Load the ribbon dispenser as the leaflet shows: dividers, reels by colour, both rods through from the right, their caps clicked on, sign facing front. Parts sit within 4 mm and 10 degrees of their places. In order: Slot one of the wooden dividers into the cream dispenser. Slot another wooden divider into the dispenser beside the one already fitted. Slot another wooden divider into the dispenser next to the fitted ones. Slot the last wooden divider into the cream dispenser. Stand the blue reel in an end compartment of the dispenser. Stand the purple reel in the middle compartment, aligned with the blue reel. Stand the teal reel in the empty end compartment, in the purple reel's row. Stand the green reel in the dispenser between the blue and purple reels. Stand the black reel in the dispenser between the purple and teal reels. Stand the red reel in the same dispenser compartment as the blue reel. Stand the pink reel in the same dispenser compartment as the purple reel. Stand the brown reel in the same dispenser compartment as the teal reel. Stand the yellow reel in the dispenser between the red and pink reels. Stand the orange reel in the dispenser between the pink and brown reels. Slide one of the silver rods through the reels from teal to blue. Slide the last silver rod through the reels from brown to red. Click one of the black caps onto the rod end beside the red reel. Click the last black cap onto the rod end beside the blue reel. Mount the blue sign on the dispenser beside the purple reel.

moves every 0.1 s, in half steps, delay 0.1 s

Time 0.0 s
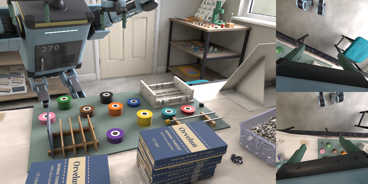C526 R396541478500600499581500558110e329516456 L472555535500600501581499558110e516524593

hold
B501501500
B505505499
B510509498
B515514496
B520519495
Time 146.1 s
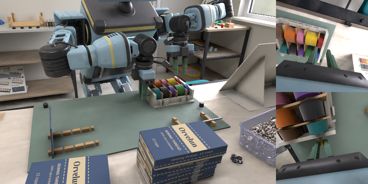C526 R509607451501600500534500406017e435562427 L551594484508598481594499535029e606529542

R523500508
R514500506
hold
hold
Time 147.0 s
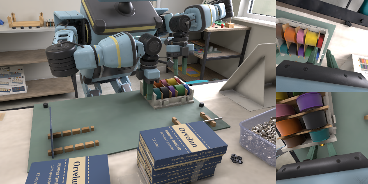C526 R513607452500600500534500406030e440562428 L551594484508598481594499535029e606529542

R497500500
R487496496
R479494490500500500504
R479492479
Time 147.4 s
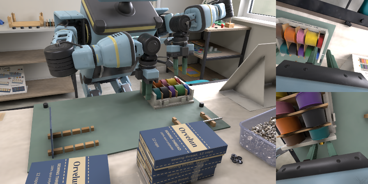C526 R510606451501600500534500406034e437561428 L551594484508598481594499535029e606529542

R487492465499500499500
R508494441496500499500
R525496421
R535496408496500499500
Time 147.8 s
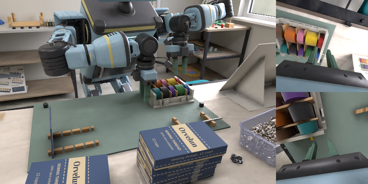C526 R510605442501600499534498406034e434561427 L550594484508598481594499535029e606529542

R539496401493500499500e527484504
R539496398493500499500
R541494399493500499500
R541496402494498497500
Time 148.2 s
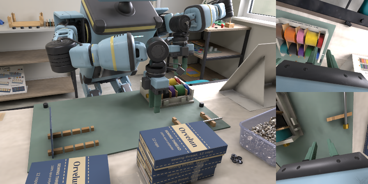C526 R520604418502600495534494406034e443558429 L551594484508598481594499535029e606529542

R538496411494498497500
R534500435
R532502462496500499500
R530506487
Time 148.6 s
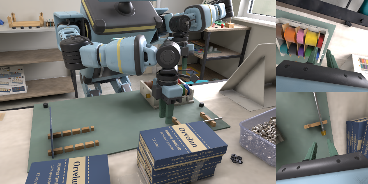C526 R528603403503600492535492407034e453556432 L551594484508598481594499535029e606529542

R527506501
R517506506
hold
R500500500
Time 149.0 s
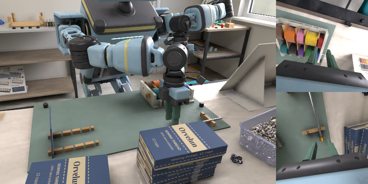C526 R531604404504600492535491407034e457557434 L551594484508598481594499535029e606529542

hold
R500500500
R501506499
R501516499
R501528499
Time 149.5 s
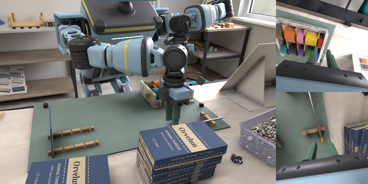C526 R532606404504600492535491407034e457557434 L551594484508598481594499535029e606529542

R500534497
R500528497
R501518499500500500466
R500510500
